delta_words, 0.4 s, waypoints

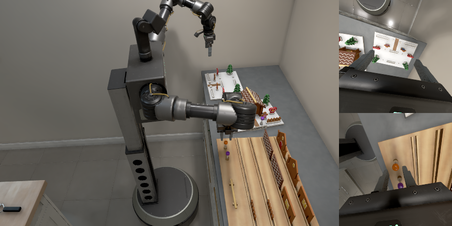R 218 1087 945, 0 100 0, 100 0 -4, 38. L 186 856 1557, 0 100 0, -6 0 100, 110. Base. Camera 1189, -7 67 74, 100 10 0

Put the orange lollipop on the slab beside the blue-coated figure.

R down 40 near 2 tipaway 0 L right 0 B500500500
